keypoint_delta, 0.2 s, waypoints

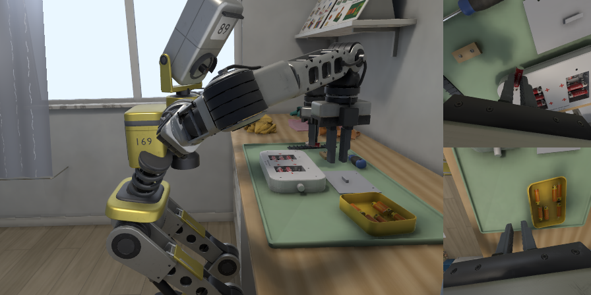R 247 220 693, 0 100 0, 99 0 15, 17. L 300 286 1078, 0 100 0, -56 0 -83, 13. Base. Camera 383, -1 27 96, 100 2 0

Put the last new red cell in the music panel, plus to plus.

R500500500 L470500448499500516497500482 B500500500
